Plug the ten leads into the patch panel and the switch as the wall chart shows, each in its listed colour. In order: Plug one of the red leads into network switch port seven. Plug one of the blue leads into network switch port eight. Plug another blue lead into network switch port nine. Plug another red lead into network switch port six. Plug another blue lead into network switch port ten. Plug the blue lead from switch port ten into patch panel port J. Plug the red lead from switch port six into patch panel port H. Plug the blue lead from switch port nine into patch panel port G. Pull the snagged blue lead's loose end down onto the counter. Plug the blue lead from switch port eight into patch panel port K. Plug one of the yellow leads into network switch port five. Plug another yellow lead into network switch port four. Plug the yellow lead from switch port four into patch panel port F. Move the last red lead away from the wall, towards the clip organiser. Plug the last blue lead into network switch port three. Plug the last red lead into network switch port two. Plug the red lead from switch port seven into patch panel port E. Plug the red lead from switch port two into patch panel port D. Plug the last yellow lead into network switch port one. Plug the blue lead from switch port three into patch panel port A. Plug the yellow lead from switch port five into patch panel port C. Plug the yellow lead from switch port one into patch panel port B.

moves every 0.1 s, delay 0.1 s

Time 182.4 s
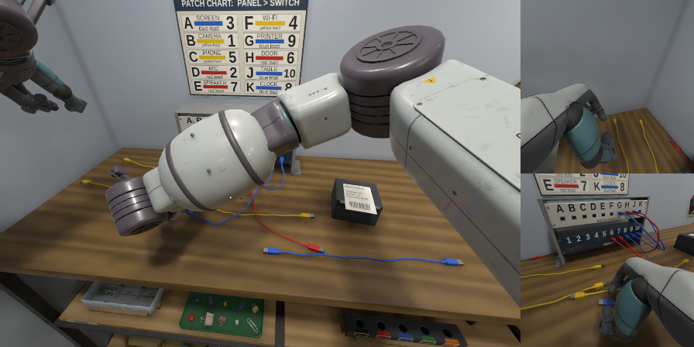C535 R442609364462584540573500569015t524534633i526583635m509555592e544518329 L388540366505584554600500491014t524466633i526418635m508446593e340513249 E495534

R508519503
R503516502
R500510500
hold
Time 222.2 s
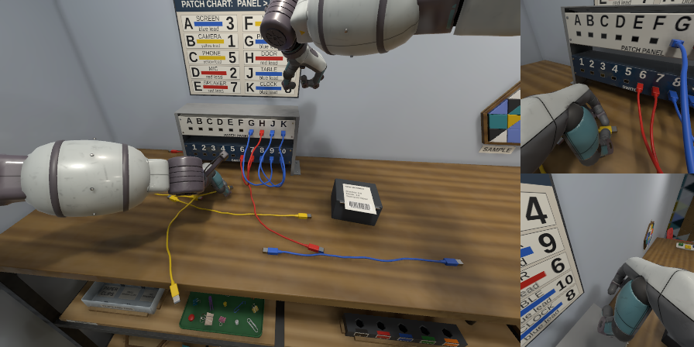C535 R530539430486584553597500526014t524534633i526583635m509554593e591492314 L467617395545584531555501417000t522457634i527430638m509444578e367539292 E495534

Lt500501500
Lt499502500i500499500
Lt499502500i499499500
Lt499504500i499497499
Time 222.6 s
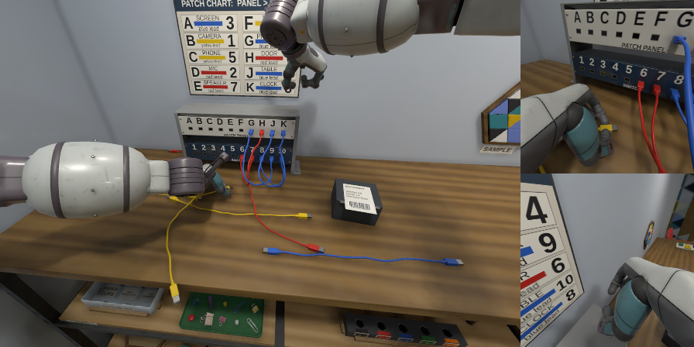C535 R530539430486584553597500526014t524534633i526583635m509554593e591492313 L467618394545584530555501417003t522459634i527428638m508444578e367539292 E495534

Lt500507501i499492499m501501505
Lt502511500i499488497m501502509
Lt502513500m500501510
Lt502511500i500495498m500501509
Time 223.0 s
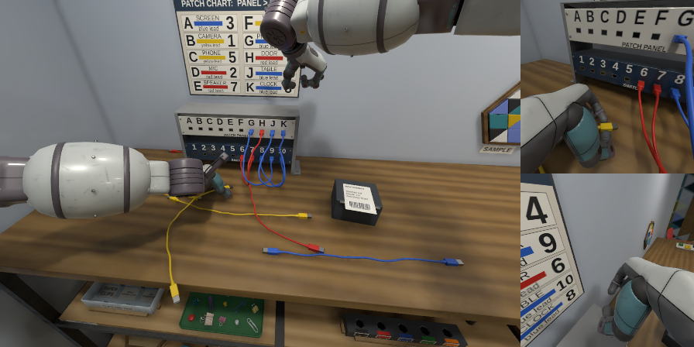C535 R530539430486584553597500526014t524534633i526583635m509554593e591492313 L467618394545584530555501417011t523464633i526420637m509445582e367540292 E495534

Lt501507500i500501500m500500506
Lm500500504
Lt500501500
Lt500498500
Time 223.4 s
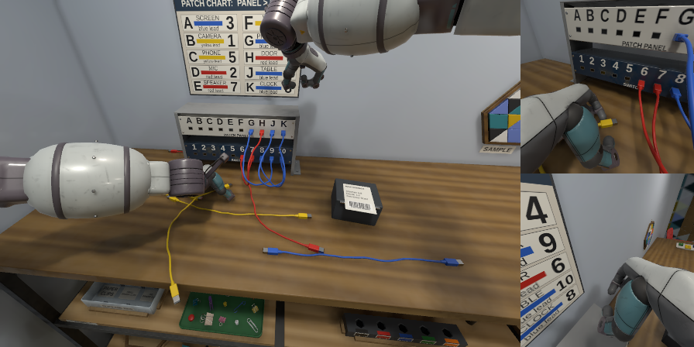C535 R530539430486584553597500526014t524534633i526583635m509554593e591492313 L466619394545584530555500417023t525475633i526417635m509446592e367540292 E495534

Lt499496500
Lt499495500
Lt499495500
Lt500495500
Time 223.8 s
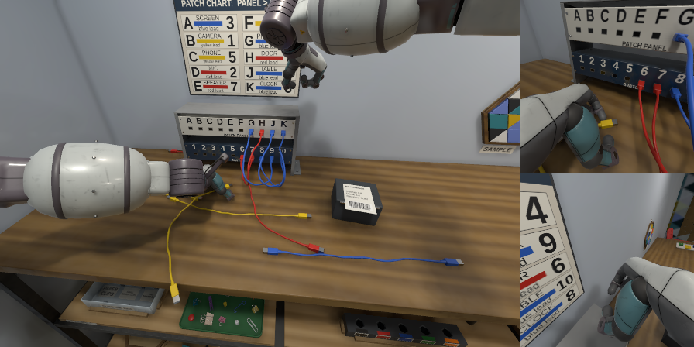C535 R530539430486584553597500526014t524534633i526583635m509554593e591492313 L467619394545584530555500417020t524471633i526417635m509446592e367540292 E495534

Lt500497500i501504499
Lt501492498i502509497m500500497
Lt500494498m500501496
Lt499500501i499496501m500500501
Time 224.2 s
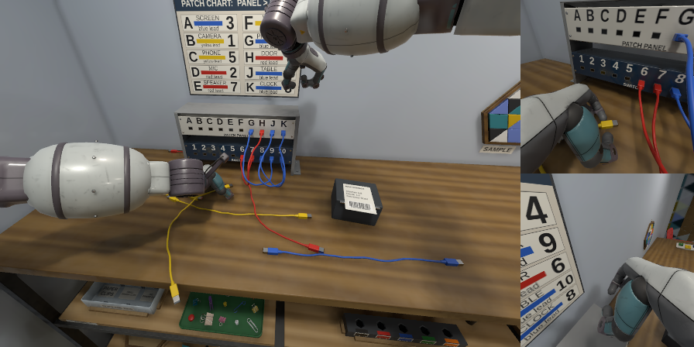C535 R530539430486584553597500526014t524534633i526583635m509554593e591492313 L466619394545584530555500417012t525466633i527421634m509446592e367540292 E495534

hold
hold
hold
L500500499
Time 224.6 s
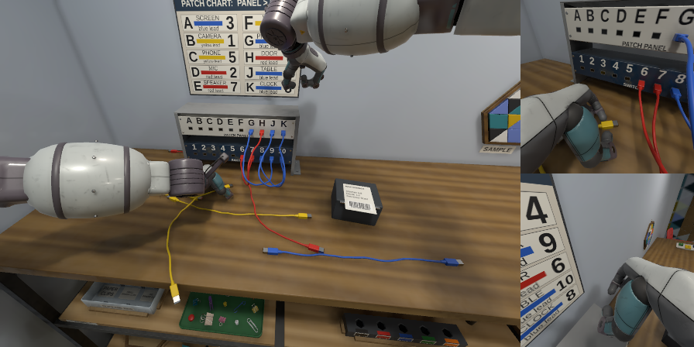C535 R530539430486584553597500526014t524534633i526583635m509554593e591492313 L466619394545584530555500417013t524465633i526418635m509446592e367540292 E495534

L500495497t500502500e499494499
L500489494e497490497
L499483492t500501500
L499481491
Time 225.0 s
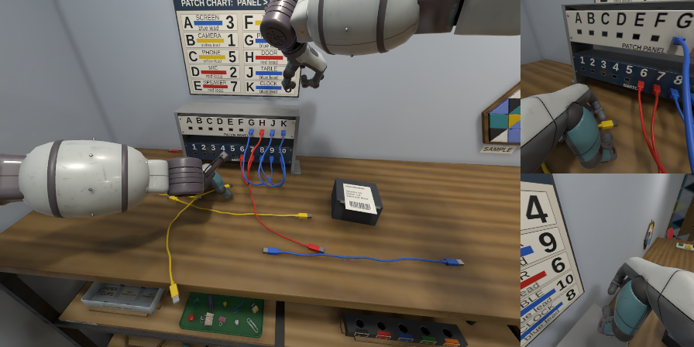C535 R530539430486584552597500526014t524534633i526583635m509554593e591492313 L466616393545584530555500417014t524466633i526417635m509446593e367537291 E495534

L500483492t500499500
L500488494
L500495496
hold
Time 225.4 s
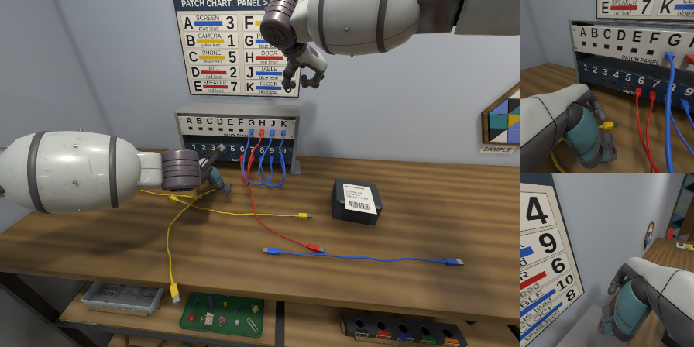C535 R530539430486584553597500526014t524534633i526583635m509554593e591492313 L466610390545584531556501417014t524466633i526417635m509446593e365534289 E495534

hold
hold
hold
hold
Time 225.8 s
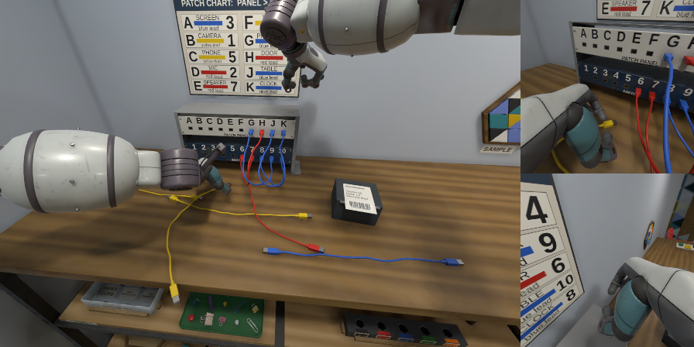C535 R530539430486584553597500526014t524534633i526583635m509554593e591492313 L466609389545584530556500417014t524466633i526417635m509446593e364534289 E495534

L497505507500495500500
L494511513500489500500
L492516516499486500500
L493517515499487500500e514508513
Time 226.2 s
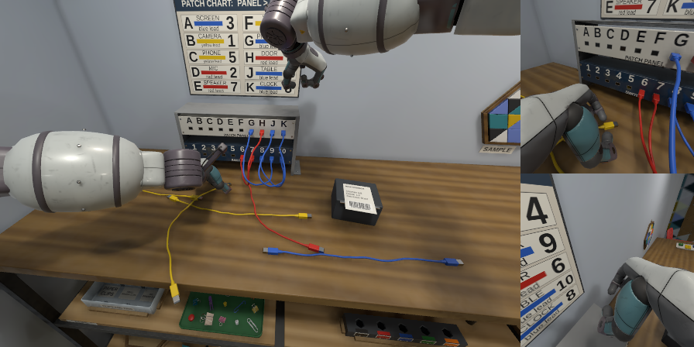C535 R530539430486584553597500526014t524534633i526583635m509554593e591492313 L465611392543584533561500421014t524466633i526417635m509446593e366536291 E495534

L495517511500491500500e511507510
L498517505
L500512501500498500500
L500505500
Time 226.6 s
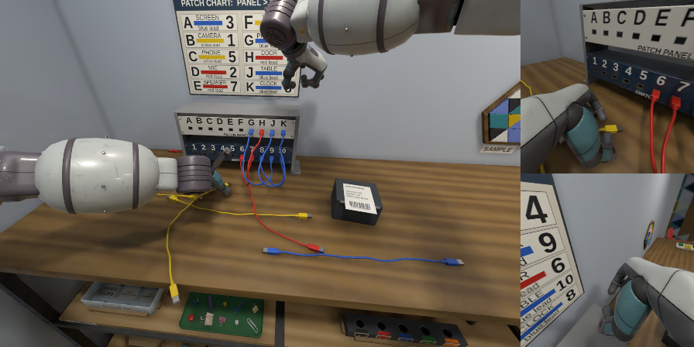C535 R530539430486584553597500526014t524534633i526583635m509554593e591492313 L463618396538584538571500429014t524466633i526417635m509446593e371539295 E495534

hold
hold
Lt499501501
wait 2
Lt499498501i500503501
Lt499496501i500504501
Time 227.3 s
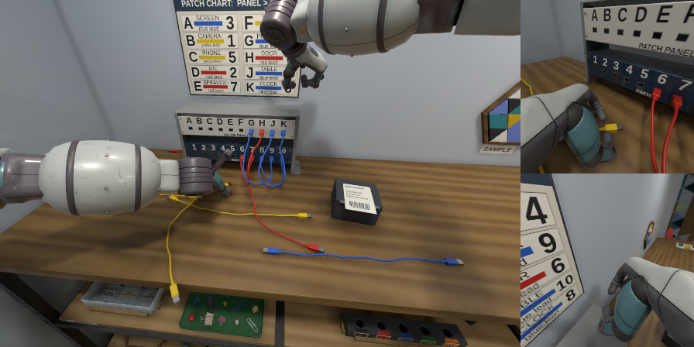C535 R530539430486584553597500526014t524534633i526583635m509554593e591492313 L463618397538584539571500430013t525465633i526418635m509446593e371540295 E495534

Li500505500
Lt499497500i500505500
Lt499498500i500505500
Li500505500
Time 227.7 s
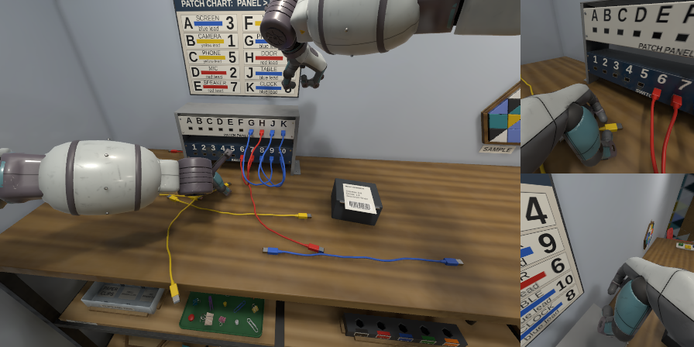C535 R530539430486584553597500526014t524534633i526583635m509554593e591492314 L463618397538584538571500430007t525462633i526423635m509446593e371540295 E495534

Lt499498500i501505500
Lt499497500i501505500
Lt499496500i501505500
Lt499499500i500501500
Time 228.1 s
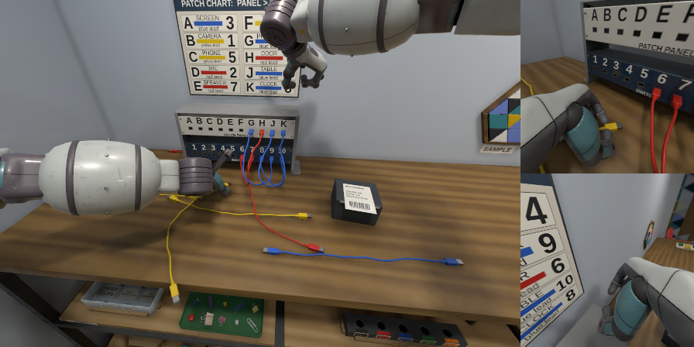C535 R530539430486584553597500526014t524534633i526583635m509554593e591492313 L463618397538584538571500430003t525461633i527429635m509446593e371540295 E495534

Lt499495498i500505497m500500497
Lt500491496i501509495m500501496
Lt500489496
Lt500490497m500500496
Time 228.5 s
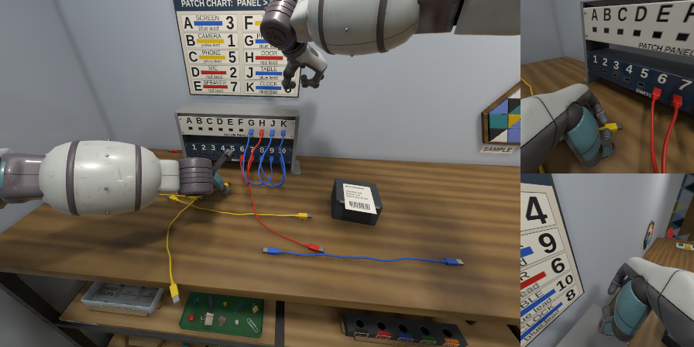C535 R530539430486584553597500526014t524534633i526583635m509554593e591492313 L463619397538584539571500430001t525460632i527430635m509446589e371540295 E495534

L499498500m500500496
L499489500m500500496
L500475500t500492497i501508496m500500496
L500460498t500496498i501505497m500500496e496478495
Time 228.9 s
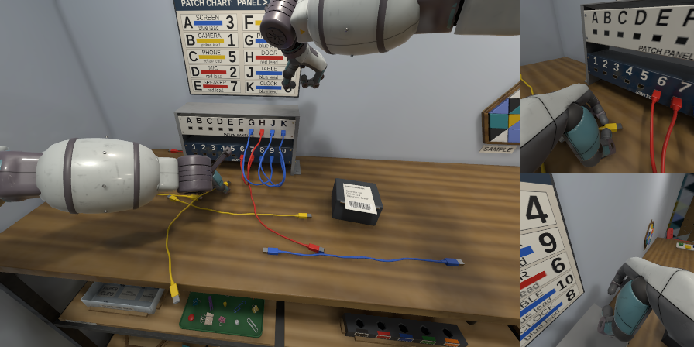C535 R530539430486584553597500526014t524534633i526583635m509554593e591492313 L462616396538584538571500430001t525459633i527429635m509446585e371539295 E495534

L500451494t500497499i501504498m500500496e495473493
L499446490t500496499i501505498m500499497e491471489
L499447487500501501500t500496499i501504498m500499498e491472488
L498447486t501495498i501505497m500499498e492473487
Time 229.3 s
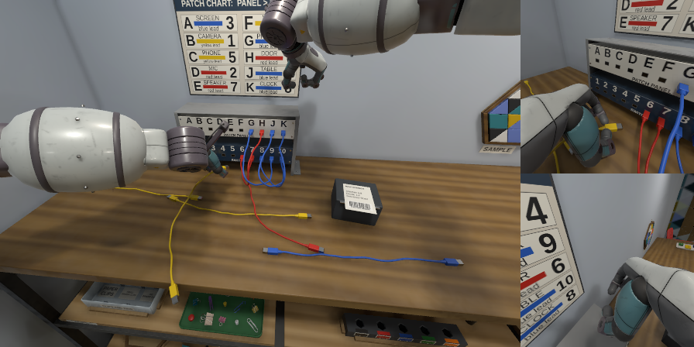C535 R530539430486584553597500526014t524534633i526583635m509554593e591491313 L462596394538584539571500430002t524459633i527429636m509446580e368529292 E495534

L499445485500499500500t501494498i501506497m500499499e494473488
L499446484500496500500t501493497i501507496m500499499e497473490
L501453486499492501500t501492497i501508496e505473497
L504463492499487501500t501491496i502509495
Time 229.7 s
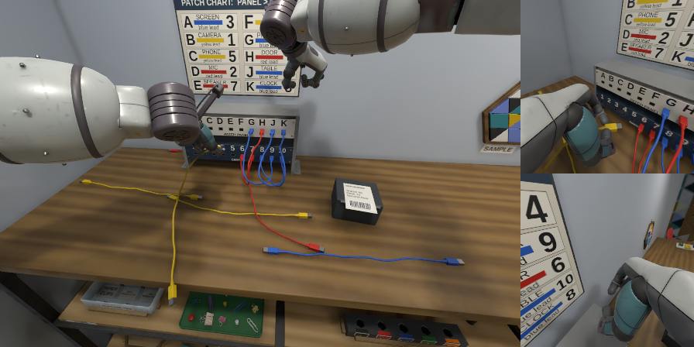C535 R530539430486584552597500526014t524534633i526583635m509554593e591492313 L462574388537584541574501432002t524459633i527429635m509444579e365518287 E495534

L506478496499482501500
L507489500499480502500
L507495502499480502500
L507496503499480502500
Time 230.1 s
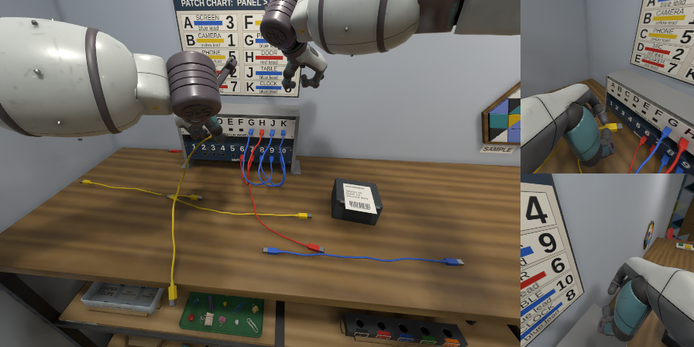C535 R530539430486584553597500526014t524534633i526583635m509554593e591492313 L463565386525584548588501452002t524459633i528429635m509444579e373511291 E495534

L507497502499480501500
L507497503499480502500
L507506505498480502500e537497522
L508520510498481502500e538500522
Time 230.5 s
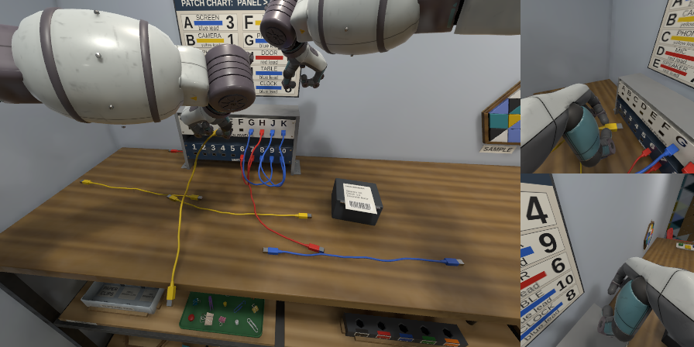C535 R530539430486584553597500526014t524534633i526583635m509554593e591492313 L465564387510585552597502477002t524459633i528429635m509444579e386508300 E495534

L507536514499486501500e535501519
L505548516500492501500e527508516
L503552517
L502553519500499500500
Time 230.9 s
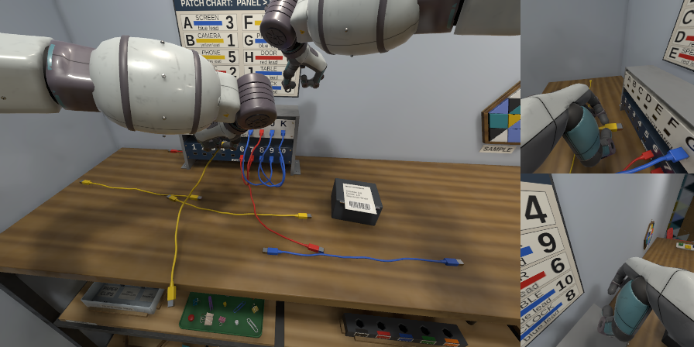C535 R530539430486584553597500526014t524534633i526583635m509554593e591492313 L467579393500585552600504494002t524459633i528429635m509444579e399509307 E495534

L502547524
L504538531
L504525532
L504514527
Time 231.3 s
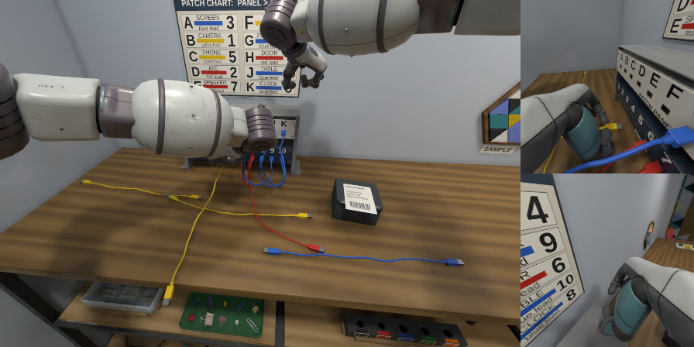C535 R530539430486584553597500526014t524534633i526583635m509554593e591492313 L468596403500586552600504495002t524459633i528429635m509444579e406520313 E495534

L502506518
hold
Lt501493498i501508497
Lt500496499i500505498
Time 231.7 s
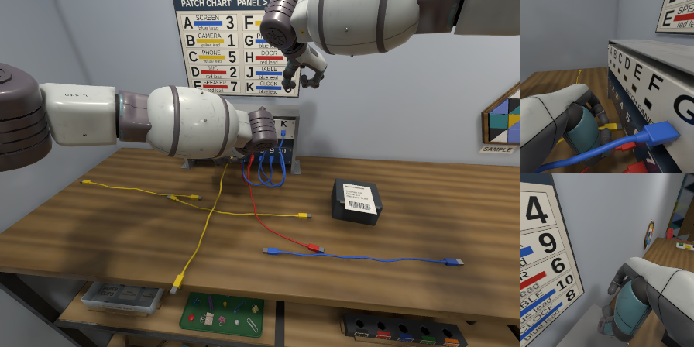C535 R530539430486584553597500526014t524534633i526583635m509554593e591492313 L469599410500586552600504494002t524459632i528429635m509444579e410524315 E495534

hold
hold
L500499502500501500500t501494498i501506497
L500498504501502500500t501491496i502509495m500500501
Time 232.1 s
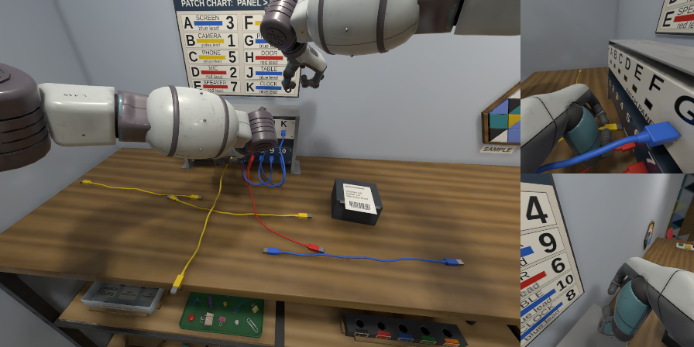C535 R530539430486584553597500526014t524534633i526583635m509554593e591492313 L469599410500585552600504494002t524459633i527429636m509444579e410524315 E495534

L499498505t501490496i502510495
L500500505500501500500t501489496i502511495
L500500506m500500499
L501500507i502511494
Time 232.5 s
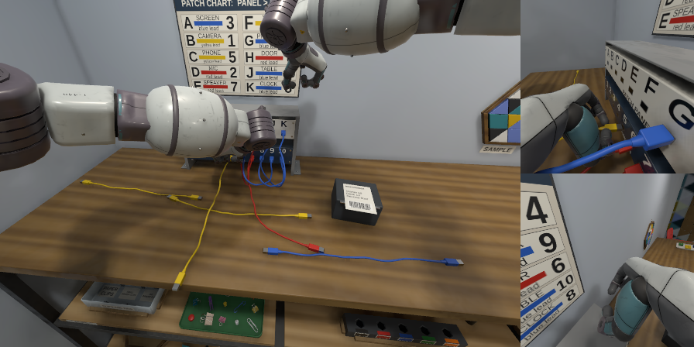C535 R530539430486584553597500526014t524534633i526583635m509554593e591492313 L469598412501585552600504492002t524459633i527430636m509444579e410524315 E495534

hold
Lt502488495i502512493
Lt503486494i503514492
Lt503484492i503516490
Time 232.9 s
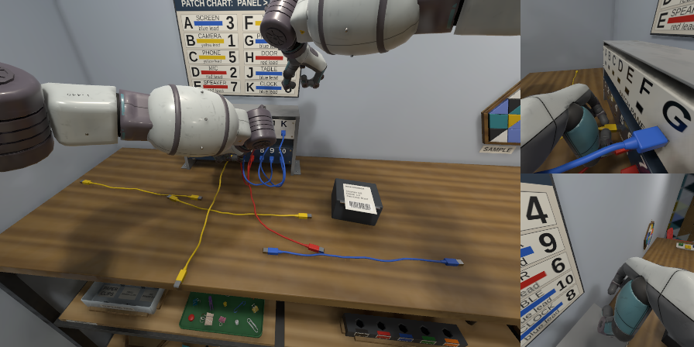C535 R530539430486584553597500526014t524534633i526583635m509554593e591492313 L469598413501585552600504492001t523458633i527430636m509444578e411524316 E495534

Lt503482491i504518489
Lt503481490i502520487
Lt504479489i500521487
Lt505482491i503518489
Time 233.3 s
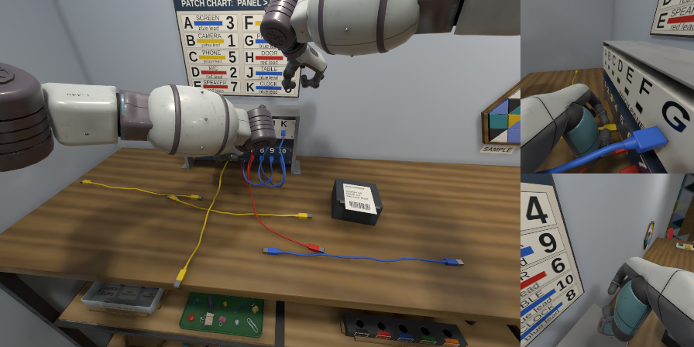C535 R530539430486584553597500526014t524534633i526583635m509554593e591492313 L469598413501585553600504492001t522458633i528430636m509444578e411524315 E495534

L500501501t504485493i502515491m500499498
L501502503501499500500t504490495i502511493
L501502505502498500500t504489495m500500499
L501502505501498500500t504487494i503514492m500501501
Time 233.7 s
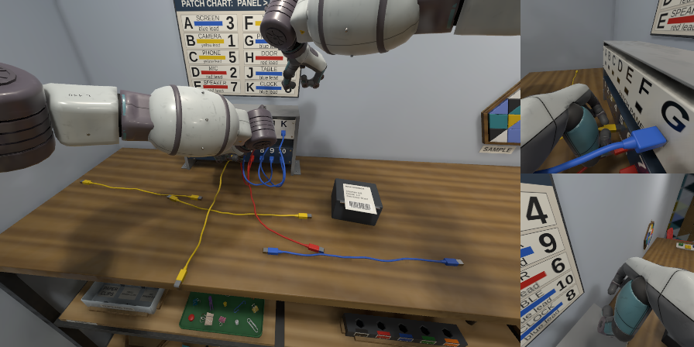C535 R530539430486584553597500526014t524534633i526583635m509554593e591492313 L469598414501585553600504493002t523459633i527430636m509443577e411524316 E495534

Lt503484493i503516491
Lt504482492i504518490
L501501502t504480490i502520488m500500501
Lt504478488i501521486
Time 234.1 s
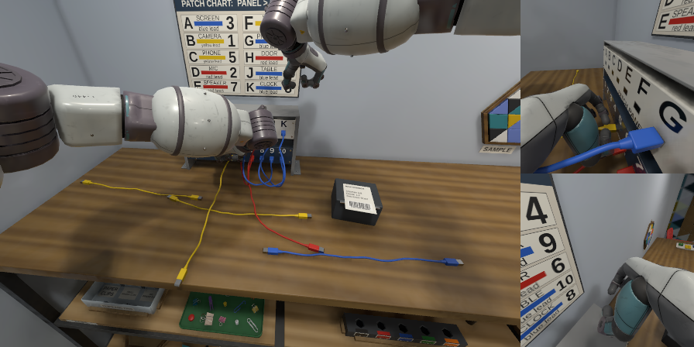C535 R530539430486584553597500526014t524534633i526583635m509554593e591492313 L469598414500584554600504494001t522458633i529430636m509444578e412525316 E495534

L501502501500500500500i504522486
hold
hold
L500501500
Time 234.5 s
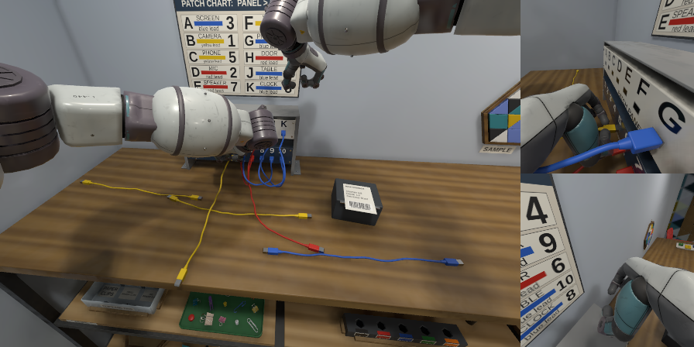C535 R530539430486584553597500526014t524534633i526583635m509554593e591492313 L469598414500584554600504495001t521458633i527430636m509444578e412525316 E495534

Lt505481491i503517489m500500502
L499501500t504492496i501505495m500500507
L500501499t503501499i499494498m500503510
L501501496500498500500t502503500i498492499m500501510
L501501492500495500500t502504501i498492500m500500507
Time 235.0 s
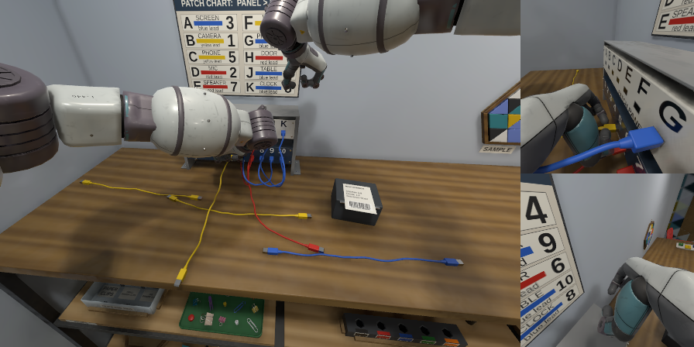C535 R530539430486584553597500526014t524534633i526583635m509554593e591492313 L469599414500584554600504495002t523459632i527427635m509446587e412525316 E495534

L502502490500494500500t501504501m500499505
L502502490500494500500t500502500i500499500
L501501493m500500501
Lt499499500i500501500
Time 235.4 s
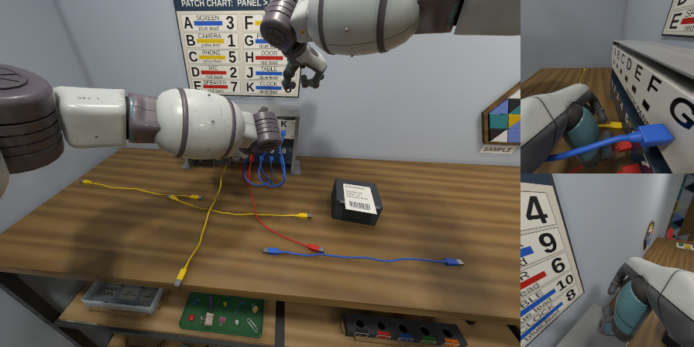C535 R530539430486584553597500526014t524534633i526583635m509554593e591492313 L470599410496584554600503502009t525462633i526421635m509446593e413525316 E495534

hold
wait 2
Lt500498500i500502500
L500501500t500496500i500505500
Lt500496500
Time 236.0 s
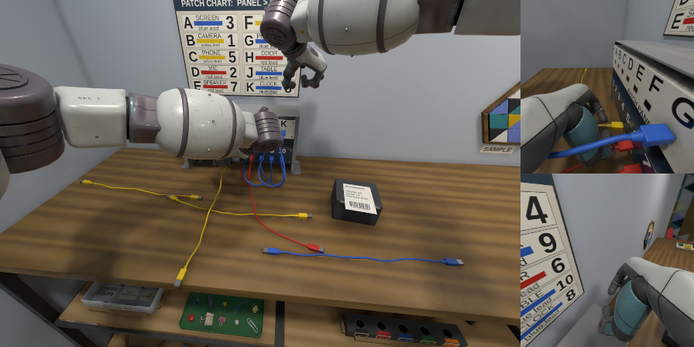C535 R530539430486584553597500526014t524534633i526583635m509554593e591492313 L470599410496584554600504503007t524461633i526422635m509446593e413525316 E495534

Lt500496500i501505500
Lt500497500i501505500
Lt500497500i501505500
Lt499496499i500505500
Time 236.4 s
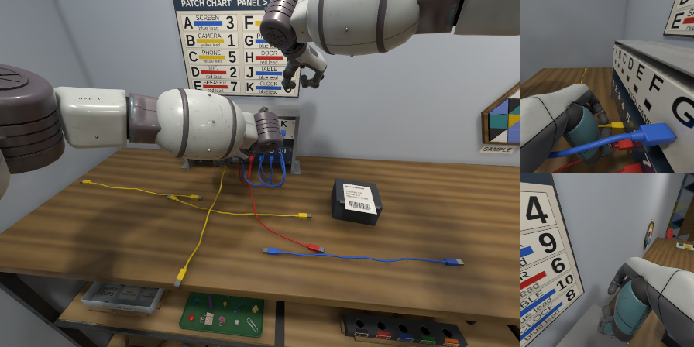C535 R530539430486584553597500526014t524534633i526583635m509554593e591492313 L470599410496584554600504503000t525457634i527429635m509446593e413525317 E495534

Lt499496499i500505500
Lt500496500i501505500
Lt500496500i501505500
Lt500495500i501505499
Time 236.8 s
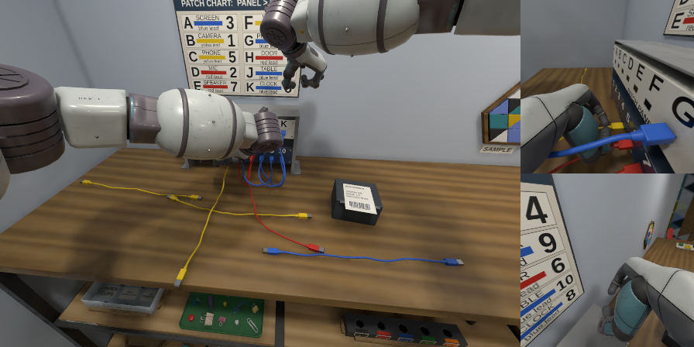C535 R530539430486584553597500526014t524534633i526583635m509554593e591492313 L470599410496584554600504503000t524454634i528434636m509446593e413525317 E495534

Lt501493496i501507496m500500499
Lt502485491i503514490m500500496
Lt503478486i504520485
L500500501t503478487i505520486m500500496
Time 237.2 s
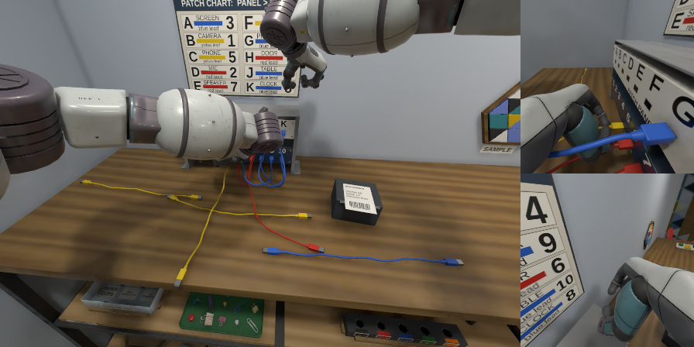C535 R530539430486584553597500526014t524534633i526583635m509554593e591492313 L470599410496584554600504503000t525453633i528436635m509446590e413525317 E495534

L501501504m500500496
L501502507m500500496
L501502508m500500496
L501502510m500500496
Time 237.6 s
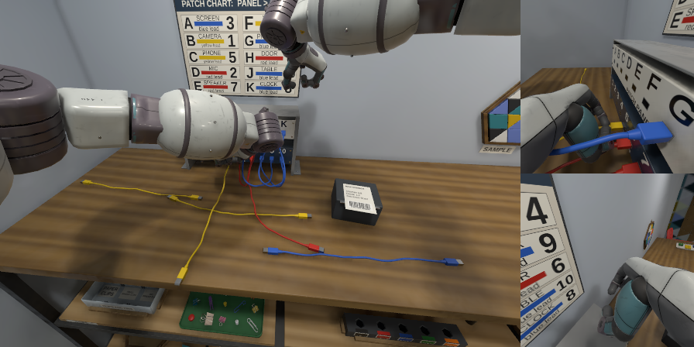C535 R530539430486584553597500526014t524534633i526583635m509554593e591492314 L470600411496584554600504503000t525452633i528436635m509445586e414526317 E495534

L501503511m500500496
L501503511m500500496
L501503509
Lm500499498
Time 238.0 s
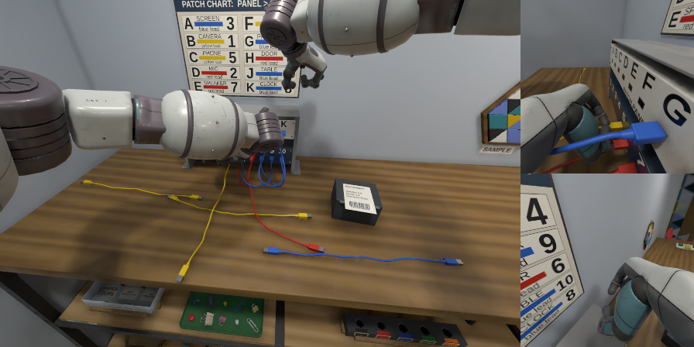C534 R530539430486584553597500526014t524534633i526583635m509554593e591492314 L470600413496584554600503502000t525452633i528436635m509445581e415527318 E495534

hold
Lm500499499
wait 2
L500501503t502481488i504518488
L499501499t501492494i502506494m500501505
L499501499t500508499i499488499m500502509
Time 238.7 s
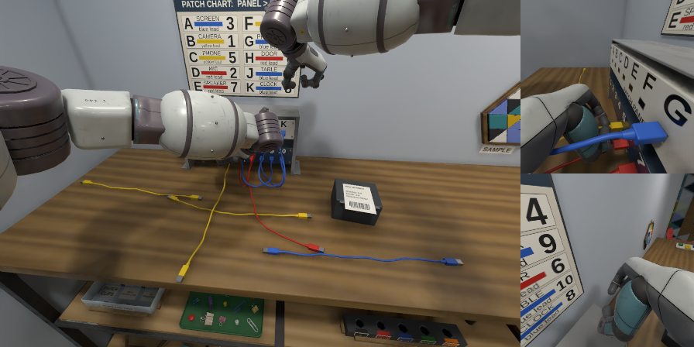C535 R530539430486584553597500526014t524534633i526583635m509554593e591492314 L470600412496584555600503502000t525452633i528436635m509444579e415526317 E495534

L499500498t499516501i497480500m500500508
L499497493t499518503i496479501m500500508
L499494485t499516502i498488501m500500506e492491496
L498493479t499511500i500497501
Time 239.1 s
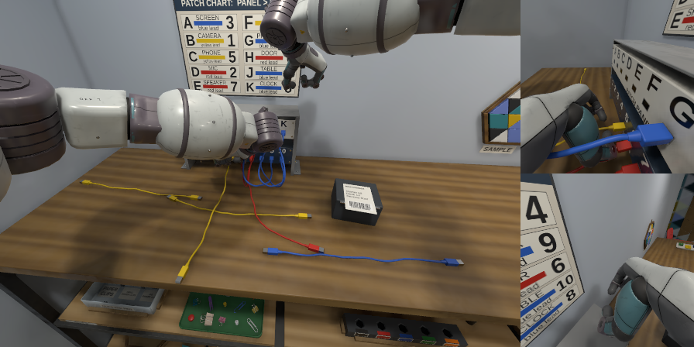C535 R530539430486584553597500526014t524534633i526583635m509554593e591492313 L470599410496584554600503503016t525467634i525415635m509445590e414526317 E495534

L498493476t499505499
L498493476t500498499i500501500
L497494475t500495500
L497495475
